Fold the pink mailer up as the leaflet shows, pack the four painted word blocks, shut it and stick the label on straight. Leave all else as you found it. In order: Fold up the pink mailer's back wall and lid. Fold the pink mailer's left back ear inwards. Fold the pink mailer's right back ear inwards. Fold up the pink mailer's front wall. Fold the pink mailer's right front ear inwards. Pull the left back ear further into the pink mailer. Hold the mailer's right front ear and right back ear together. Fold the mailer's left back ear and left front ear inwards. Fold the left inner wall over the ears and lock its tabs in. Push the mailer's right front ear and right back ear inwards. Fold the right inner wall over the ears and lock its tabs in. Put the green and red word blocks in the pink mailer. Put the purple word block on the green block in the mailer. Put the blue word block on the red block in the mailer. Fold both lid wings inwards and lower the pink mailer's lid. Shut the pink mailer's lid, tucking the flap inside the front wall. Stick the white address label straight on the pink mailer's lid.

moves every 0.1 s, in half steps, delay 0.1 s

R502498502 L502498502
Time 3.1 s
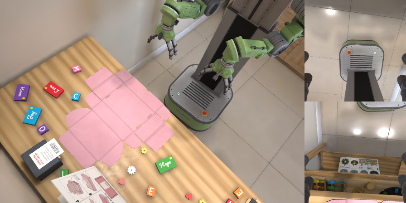C563 R544760459500600500577500437126t518426647i518574647m482574647r482426647e599725506 L607754409500600500423500564126t518574647i518426647m482426647r482574647e671718442

R502504502 L502504502
R502518502e500520500 L502520502e500520500
R502534500e500536500 L502534502e500536500
R502542500e500542500 L502540502e500542500
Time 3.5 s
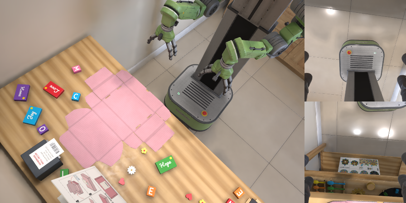C563 R545764459500600500577500437126t518426647i518574647m482574647r482426647e599729506 L607758409500600500423500564126t518574647i518426647m482426647r482574647e671722443

R500532500e500534500 L500534500e500536500
R502518502e500522500 L502520500e500520500
Re500510500
L502498502
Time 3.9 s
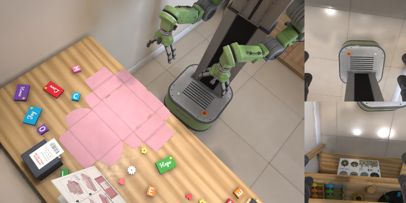C563 R544769459500600500577500437126t518426647i518574647m482574647r482426647e599734506 L607762408500600500423500564126t518574647i518426647m482426647r482574647e671727443

hold
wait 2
L502500500
L504500496496500500500
L507500487492498499500
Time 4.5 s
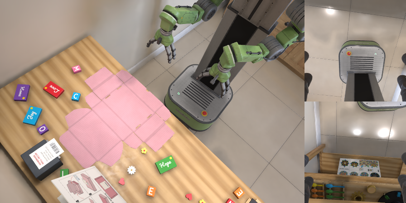C563 R544769459500600500577500437126t518426647i518574647m482574647r482426647e598734506 L607763408500600499423501564126t518574647i518426647m482426647r482574647e671727443

L507500475490498497500
L510500465485498496500
L513500454479496494500
L516498446475496495500
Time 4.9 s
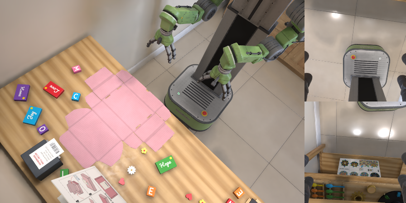C563 R545769459500600500577500437126t518426647i518574647m482574647r482426647e599734506 L609763402503600491422508562126t518574647i518426647m482426647r482574647e670728442

L517494436471496493500e500506500
L520492427465496492500e500504500
L521484419461496492500e500506500
L520476413457496493500e500508498
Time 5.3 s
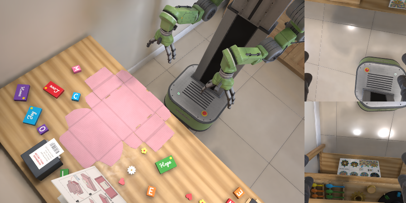C563 R545769459500600500577500437126t518426647i518574647m482574647r482426647e599734506 L612762387509595470421525556126t518574647i518426647m482426647r482574647e670729442

L522466407453496491500e498508498
L521458405451496491500e498508496
L521446403447498492500
L519434403443500490500
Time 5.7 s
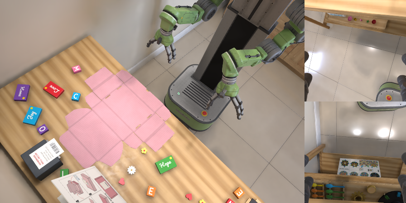C563 R545769459500600500577500437126t518426647i518574647m482574647r482426647e599734506 L617752364516577438422548540126t518574647i518426647m482426647r482574647e669731441

L515422406439502491500
L508412411437504491500e498512496
L501400417436508489500e498508496
L494390428434512487500
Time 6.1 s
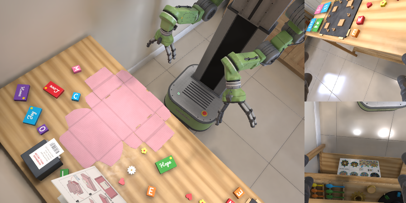C563 R545769459500600500577500437126t518426647i518574647m482574647r482426647e599734506 L619734344518543412427566517126t518574647i518426647m482426647r482574647e668733439

L483386442434516487500
L473382455434520487500
L460384470436524485500
L446390484437528481500
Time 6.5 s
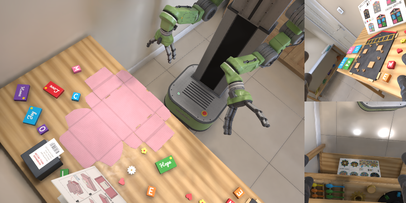C563 R545769459500600500577500437126t518426647i518574647m482574647r482426647e599734506 L615712334511504401433575496126t518574647i518426647m482426647r482574647e667736438

L434398499439532477500
L423412513443538474500
L412430524448540470500
L405450535456542467500
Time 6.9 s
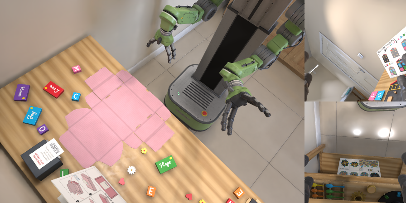C563 R545769459500600500577500437126t518426647i518574647m482574647r482426647e599734506 L599691334485465408443580478126t518574647i518426647m482426647r482574647e666739436

L398474542461544462500
L399498546467546457500
L403516547471544453500
L413528546476542448500
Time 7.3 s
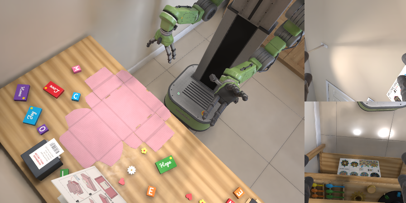C563 R545769459500600500577500437126t518426647i518574647m482574647r482426647e599734506 L575687344444453432462588471126t518574647i518426647m482426647r482574647e665741435

L424530543478538448500
L438528541478532446500
L502498502500500500500
hold
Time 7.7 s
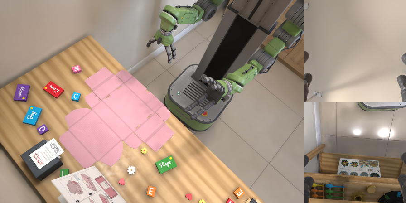C563 R545769459500600500577500437126t518426647i518574647m482574647r482426647e599734506 L562692351421466449483592465126t518574647i518426647m482426647r482574647e665740433

hold
hold
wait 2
R500500502
R497500506502498504500
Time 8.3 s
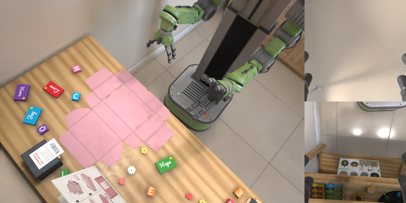C563 R544769459500600500577500437126t518426647i518574647m482574647r482426647e599734506 L566691348428460443475591468126t518574647i518426647m482426647r482574647e665740433

R491504511507494507500
R482508518513490511500
R475510525520486514500
R466508534526482517500
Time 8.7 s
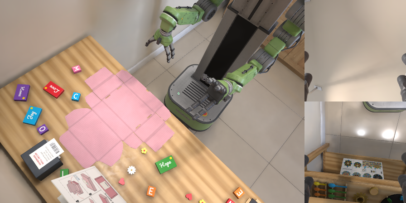C563 R541770462493599509581511443126t518426647i518574647m482574647r482426647e598734506 L566691348428460443475591468126t518574647i518426647m482426647r482574647e665740433

R458506539533478522500
R451500544539474526500e497512494
R445492547545468527500e497514494
R439480547554464528500e497516494
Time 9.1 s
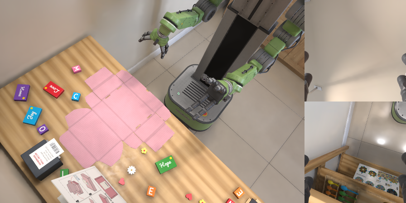C563 R531771470476593528586534461126t518426647i518574647m482574647r482426647e598736505 L566691348428460443475591468126t518574647i518426647m482426647r482574647e665740434

R435464546562460531500e499514494 Le500498500
R432444538570458532500
R434426524580456533500
R440406505590454532500
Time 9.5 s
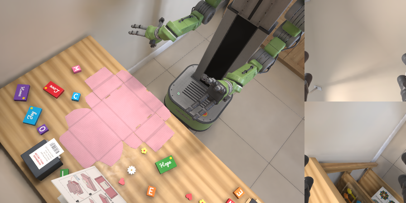C563 R516761480447565554580559507126t518426647i518574647m482574647r482426647e598738503 L566691348428460443475591468126t518574647i518426647m482426647r482574647e665740434

R449386480598454533500
R464368448609454534500
R484358413617458535500
R508356378623462538500
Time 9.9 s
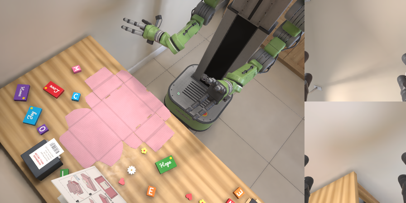C563 R505731470417498556551538577126t518426647i518574647m482574647r482426647e598738501 L566691348428460443475591468126t518574647i518426647m482426647r482574647e665740434

R533366349624468542500
R555384327622474545500
R568408319614480545500
R572432321605484542500
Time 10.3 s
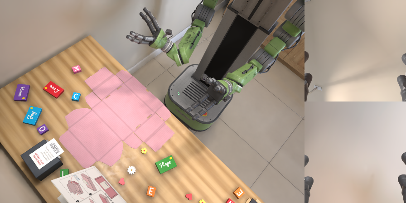C563 R515705435420442513533474591126t518426647i518574647m482574647r482426647e597739497 L566691348428460443475591468126t518574647i518426647m482426647r482574647e665740434

R563454332595486538500
R547468350582486533500
R529478368571484526500
R509482388562484517500
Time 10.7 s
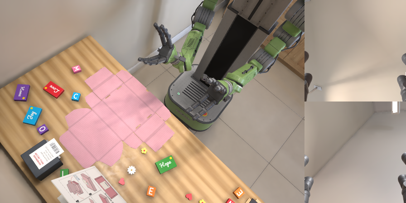C563 R525698405434430472537437569126t518426647i518574647m482574647r482426647e596737493 L566691348428460443475591468126t518574647i518426647m482426647r482574647e665740434

R495484404556484512500
R489484419551482508500
R488486429549482505500
R493490436547480505500
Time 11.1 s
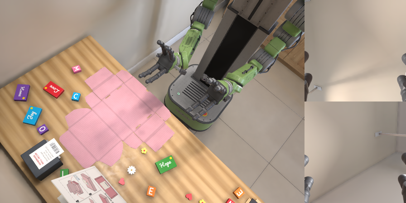C563 R524696384444442440537419545126t518426647i518574647m482574647r482426647e593732490 L566691348428460443475591468126t518574647i518426647m482426647r482574647e665740434

R496494444547480505500
R499500454547480507500
R502502464545480507500e488446497
R507510469549480509500
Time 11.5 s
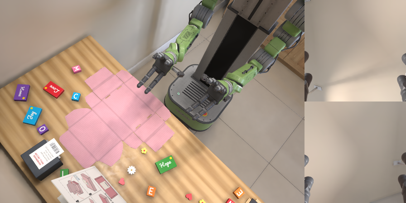C563 R524695372456461419537410524126t518426647i518574647m482574647r482426647e590728489 L566691348428460443475591468126t518574647i518426647m482426647r482574647e665740434

R511520471556478512500e488404501
R514534478562476515500e488438501
R515542486568476516500e486462500
R509556495575480520500e484472498
